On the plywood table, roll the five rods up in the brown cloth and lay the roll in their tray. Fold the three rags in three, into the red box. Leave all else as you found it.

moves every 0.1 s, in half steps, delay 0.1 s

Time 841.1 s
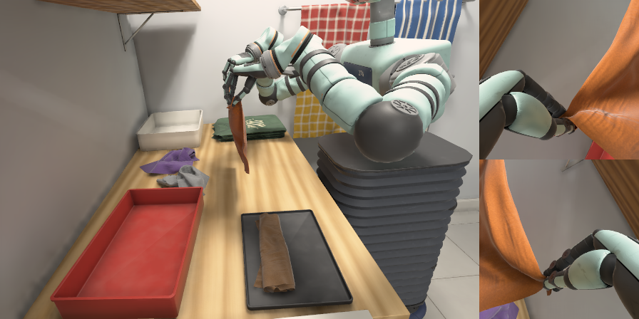C526 R491538487450587497431458441000t513535606i519543606m503538605e532565551 L495538423450587496580545460000t511468605i514458605m503461605e556536348

R507448497498500513500 L506448499498502513500
R506464499499500509500 L506464499499502509500
R503480499 L503480499
hold
hold
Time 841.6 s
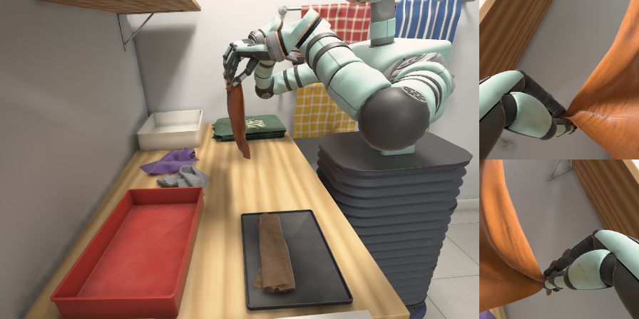C526 R492528486443582496435452441000t513535606i519543606m503538605e528558550 L496528422443582496576551458000t511468605i514458605m503461605e556531348

hold
hold
hold
R504498501
R506498502
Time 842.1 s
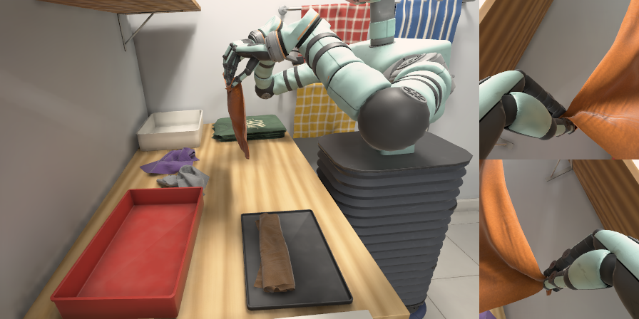C526 R492528486443582496435452441000t513535606i519543606m503538605e528558550 L496528422443582496576551458000t511468605i514458605m503461605e556531348

hold
hold
hold
hold
hold
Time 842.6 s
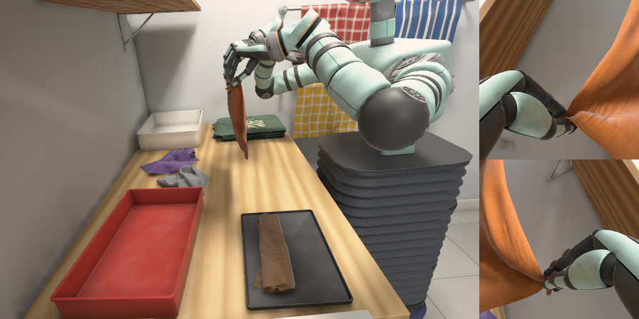C526 R492528486443582496435452441000t513535606i519543606m503538605e528558550 L496528422443582496576551458000t511468605i514458605m503461605e556531348

hold
hold
hold
hold
hold
B500502500
